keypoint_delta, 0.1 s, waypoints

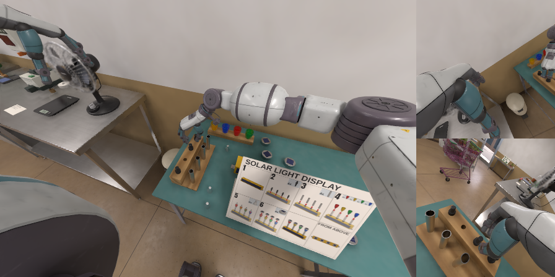R -84 540 469, 0 100 -1, -100 0 -1, 30, tips 21 32 153, 34 83 155, 9 83 155. L -462 194 475, 0 100 0, -35 0 -94, 119, tips 21 14 152, 30 -130 154, 6 -130 154. Base. Camera 691, 0 75 66, 100 0 0

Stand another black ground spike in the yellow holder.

R490517503504500502495500502t500500500i500500500m500500500 L501500500499500501500501500 B500500500
